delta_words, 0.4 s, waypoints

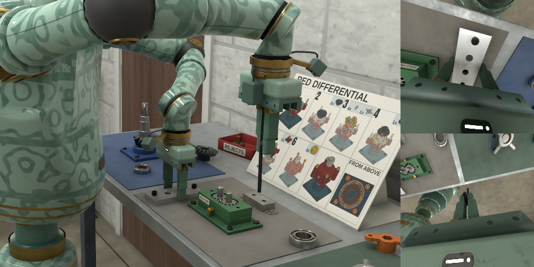R 120 291 959, 0 100 1, 51 0 -86, 5. L -45 525 1335, -1 100 -1, -51 1 86, 56. Base. Camera 540, 1 27 96, 100 -3 0

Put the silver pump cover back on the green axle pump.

R right 0 close 5 L right 9 up 66 near 6 ccw 6 close 10 B500500500
